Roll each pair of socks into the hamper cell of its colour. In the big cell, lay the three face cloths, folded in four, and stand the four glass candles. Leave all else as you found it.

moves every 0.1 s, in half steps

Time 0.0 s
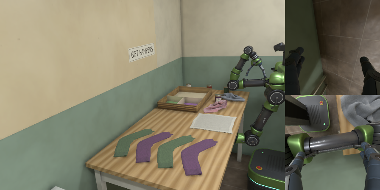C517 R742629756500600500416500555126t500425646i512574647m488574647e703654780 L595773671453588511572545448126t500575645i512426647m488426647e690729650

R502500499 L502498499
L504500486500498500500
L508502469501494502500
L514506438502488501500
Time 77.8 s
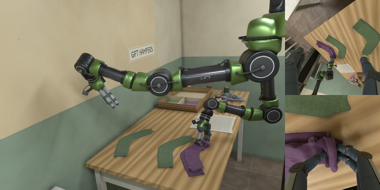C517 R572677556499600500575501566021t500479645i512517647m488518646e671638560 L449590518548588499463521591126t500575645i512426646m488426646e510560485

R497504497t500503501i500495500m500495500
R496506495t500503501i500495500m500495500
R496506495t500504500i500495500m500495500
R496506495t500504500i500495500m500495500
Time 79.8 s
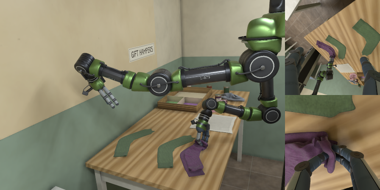C517 R571676555499600500575501566001t500488645i512505647m488506647e669639561 L448590518548588499463521591126t500575645i512426646m488426646e510560485

R496436495499498502500
R496424493497496503500
R496420493
R496420493497496503500
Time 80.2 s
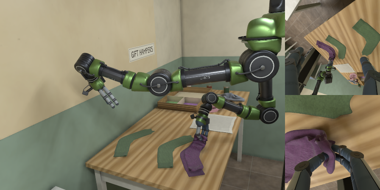C517 R570666554498600498574502567001t500488645i512505647m488506647e665639561 L448590518548588499463521591126t500575645i512426646m488426646e510560485

R495420491497498503500
R495418491495498505500
R495420491493496506500
R493420491492496508500
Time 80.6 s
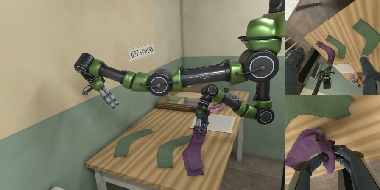C517 R569653552496600496573506568001t500488645i512505647m488506647e660640561 L448590518548588499463521591126t500575645i512426646m488426646e510560485

R493420491489496511500
R493420490487494512500
R493420491485494514500
R493420491485494514500i500480489
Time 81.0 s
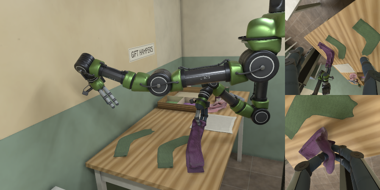C517 R567640551489599489570515569001t500488645i512505647m488506647e654640562 L448590518548588499463521591126t500575645i512426646m488426646e510560485

R493420491485494514500
R493420491485494514500
R493420491485494514500
R494422493483496515500
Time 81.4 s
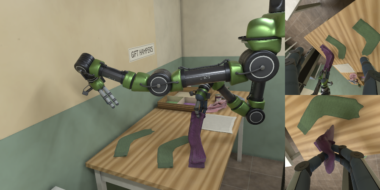C517 R565627549482597481566526570001t500488645i512505647m488506647e648639563 L448590518548588499463521591126t500575645i512426646m488426646e510560485

R495422495483496515500
R498420499482496516500
R499420502480496518500
R497422505478494519500
